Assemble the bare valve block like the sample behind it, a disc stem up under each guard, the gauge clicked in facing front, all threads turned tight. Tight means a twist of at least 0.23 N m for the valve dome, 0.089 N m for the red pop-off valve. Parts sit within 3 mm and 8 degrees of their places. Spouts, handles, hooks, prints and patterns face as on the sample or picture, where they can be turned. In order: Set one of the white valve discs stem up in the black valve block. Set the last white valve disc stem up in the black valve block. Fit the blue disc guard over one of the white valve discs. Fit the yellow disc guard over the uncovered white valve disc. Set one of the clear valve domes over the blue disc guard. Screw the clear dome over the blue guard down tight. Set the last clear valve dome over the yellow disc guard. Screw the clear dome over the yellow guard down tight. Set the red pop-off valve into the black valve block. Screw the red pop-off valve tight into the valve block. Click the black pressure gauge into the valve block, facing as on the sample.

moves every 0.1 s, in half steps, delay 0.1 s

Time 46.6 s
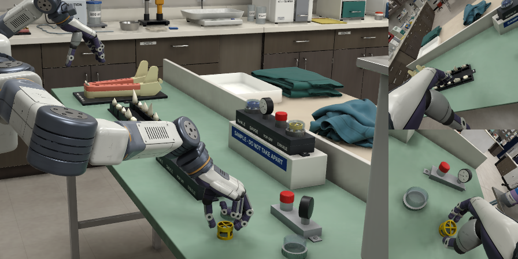C517 R516642541500600500600500500035t515521625i524570626m507571625r490540566l479539559e446573473 L414586703500600500423500436095t515512623i521394624m504394625r487393622l472396602e328576718

Rt500504500i500494500m500495500
Rt500505500i500494500m500495500
Rt500501500i499498500m500499500
Rt501510498i499495499m500497499r500500499l500500499
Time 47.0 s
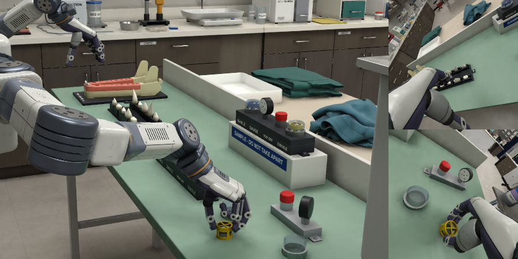C517 R516642541500600500600500500030t515521625i524566626m507568626r490540566l479539559e446573473 L414586703500600500423500436095t515512623i521394624m504394625r487393622l472396602e328576718

R499492502500496500500t502519495i498492497m499493497r500500497l500500497
R499476506500492500500t502525493i498488496m499490496
R497460523500484500500t502523493r500500497l501501497
R492452549500476500500t502523493i498486496m500488496r500500497l501501498
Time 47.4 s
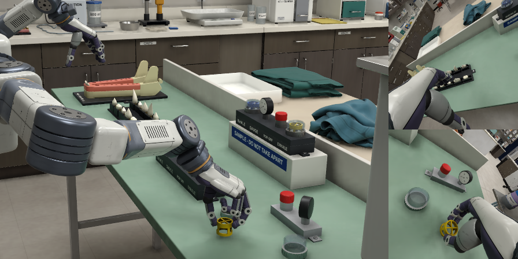C517 R516638542500600500600500505027t515524624i524566626m506567625r490540563l479539556e445573473 L414586703500600500423500436095t515512623i521394624m504394625r487393622l472396602e328576718

R488454573500470500500r500500497l501501498
R485462591500468500500r500500497l500500498
R484470600500468500500
R482474603500468500500t502524493m500489496r500501497l500500498
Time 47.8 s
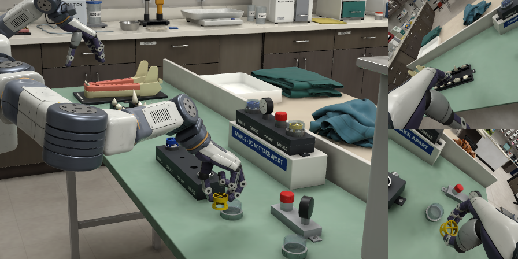C517 R513630559500600500596500527027t515524624i523566626m506567625r490540559l479540554e453572478 L414586703500600500423500436095t515512623i521394624m504394625r487393622l472396602e328576718

R482474603500468500500
R484474604500468500500
R484476604500468500500t503524493r499501499l500501499
R482478603502468501500
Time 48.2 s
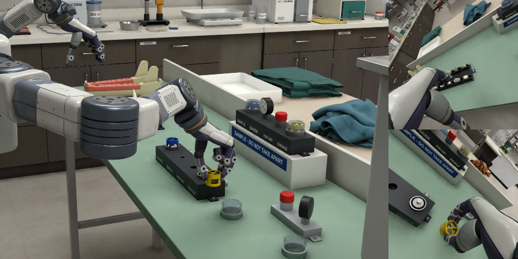C517 R509625581500600499588500548027t514524624i523566626m506567625r490541557l479541552e466571488 L414586703500600500423500436095t515512623i521394624m504394625r487393622l472396602e328576718

R483486597502470501500e552484561 Le502500501
R485502585500470500500i499487496r500501499l500501499
R491516561500476500500
R495528533502484501500
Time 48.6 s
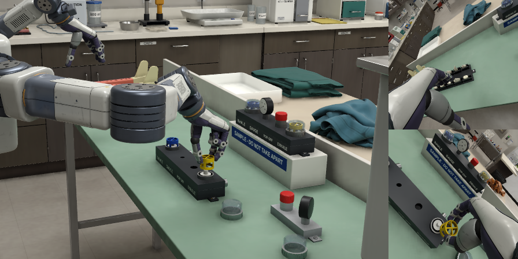C517 R506625598500600499576501565027t514524624i525566626m506567625r490542556l478542551e475569500 L414586703500600500423500436095t515512623i521394624m504394625r487393622l472396602e328576718

R498526510
hold
R500504500
hold
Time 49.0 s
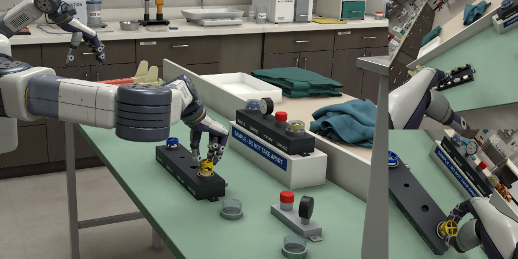C517 R506628599500600500574500567027t514524624i525565626m506567625r490542556l478542551e476569501 L414586703500600500423500436095t515512623i521394624m504394625r487393622l472396602e328576718

hold
hold
R500504500500506500500
R499508502500510500500
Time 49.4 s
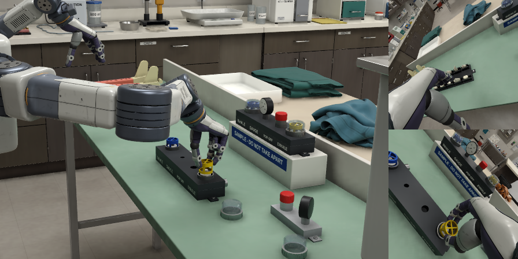C517 R506628600500600500575500566027t514524624i525565626m506567625r490542556l478542551e476569501 L414586703500600500423500436095t515512623i521394624m504394625r487393622l472396602e328576718

R498510504
R499510502500504500500
R500510500
R500510500
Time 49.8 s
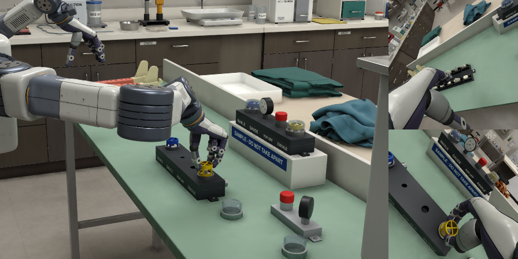C517 R506630600500600500578500563027t514524624i525565625m506567625r490542556l478542551e476570502 L414586703500600500423500436095t515512623i521394624m504394625r487393622l472396602e328576718

R500512500t505524493r500501500
R502510501
hold
R500502500
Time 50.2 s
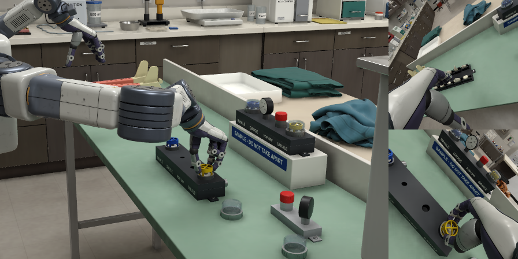C517 R506632600500600500578500563027t516524624i525565625m506566625r490543556l478542551e477570502 L414586703500600500423500436095t515512623i521394624m504394625r487393622l472396602e328576718

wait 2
R500500500
Rt501512497i498494498m500495498
R500502500t500501500i500500501m500499500
Rt500498500i500502500m500502500
Rt500496500i500504500m500504500
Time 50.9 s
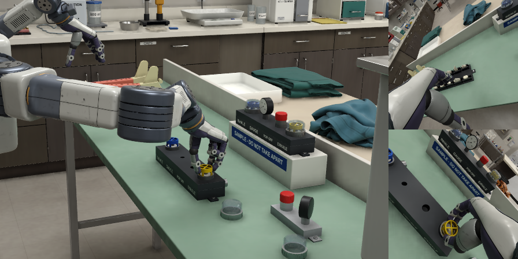C517 R506632600500600500578500563030t516522625i525567626m506568625r490543556l478542551e477570502 L414586703500600500423500436095t515512623i521394624m504394625r487393622l472396602e328576718

Rt500491500i500512499m500511500r500499502l500499501
R500500500t500484499i500519499m500519499r500500504l501497503
R502486494t499489500i499514500m500514500r500499504l500499504
R506466485t499495500m500507500r500497504l500499503
